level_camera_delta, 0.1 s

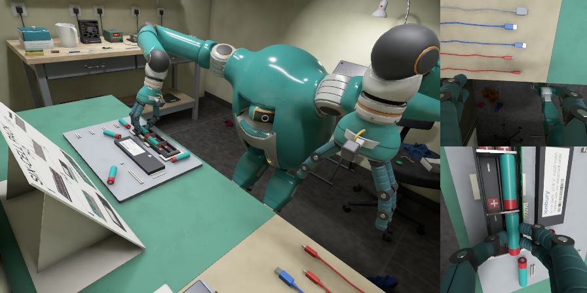R -228 458 829, -22 96 -19, -70 -29 -66, 13, tips 0 -16 145, 12 14 147, -12 14 147. L 240 287 347, 0 100 0, -69 0 72, 126, tips 0 75 145, 12 -74 147, -12 -74 147. Base. Camera 1324, 5 52 85, 99 -10 0

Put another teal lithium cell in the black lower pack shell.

R500504500500500500487t500509497i500492497m500495498 L500500500
